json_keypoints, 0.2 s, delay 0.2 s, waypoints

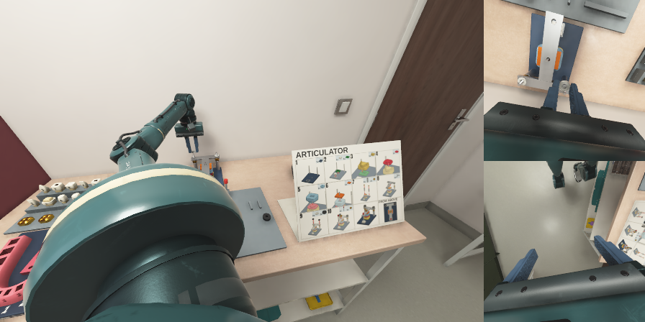R 389 -148 372, 0 0 -100, 0 100 0, 110. L 210 750 163, 0 -2 -100, -94 33 0, 21. Base. Head 60 32. Camera 74 77 512, 42 73 -53, 86 -50 0
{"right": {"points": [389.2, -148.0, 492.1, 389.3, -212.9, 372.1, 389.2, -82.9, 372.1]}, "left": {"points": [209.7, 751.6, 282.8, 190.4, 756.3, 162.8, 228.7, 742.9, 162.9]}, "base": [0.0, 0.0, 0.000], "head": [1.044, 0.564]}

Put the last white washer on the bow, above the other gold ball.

{"right": {"points": [389.4, -148.0, 492.0, 389.4, -212.9, 372.0, 389.4, -82.9, 372.0]}, "left": {"points": [213.9, 790.0, 257.7, 198.5, 795.3, 137.7, 230.3, 784.3, 137.8]}, "base": [-0.6, 0.2, 0.000], "head": [1.042, 0.564]}
